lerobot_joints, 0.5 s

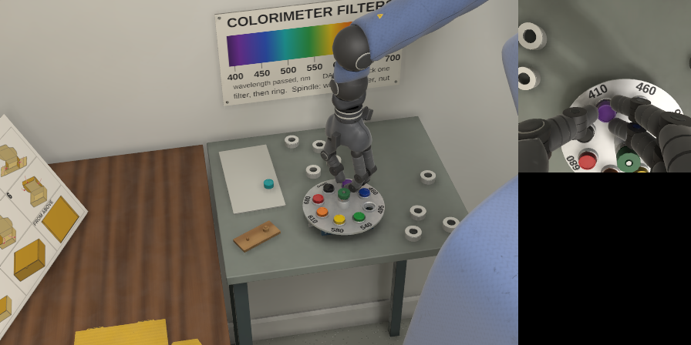R joints 115 26 -120 115 -64 12 -22, 681 -82 73, 0 0 -100, -95 -31 0, 12, tips 0 -19 177, 15 16 178, -15 16 178. Torso joints 652. Camera -438 681 1226, 69 -33 -64, -47 -88 -5
{"j1.pos": 114.5, "j2.pos": 26.0, "j3.pos": -120.1, "j4.pos": 114.6, "j5.pos": -64.3, "j6.pos": 12.2, "j7.pos": -22.4, "grip.pos": 8, "thumb_x.pos": 0.0, "thumb_y.pos": -19.0, "thumb_z.pos": 176.7, "index_x.pos": 15.2, "index_y.pos": 16.0, "index_z.pos": 177.9, "middle_x.pos": -15.2, "middle_y.pos": 15.7, "middle_z.pos": 177.9, "t1.pos": 651.6}

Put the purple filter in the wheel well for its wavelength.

{"j1.pos": 114.5, "j2.pos": 26.1, "j3.pos": -120.2, "j4.pos": 114.6, "j5.pos": -64.2, "j6.pos": 12.2, "j7.pos": -23.0, "grip.pos": 10, "thumb_x.pos": 0.0, "thumb_y.pos": -21.1, "thumb_z.pos": 176.5, "index_x.pos": 15.2, "index_y.pos": 18.5, "index_z.pos": 177.9, "middle_x.pos": -15.2, "middle_y.pos": 18.1, "middle_z.pos": 177.8, "t1.pos": 651.4}
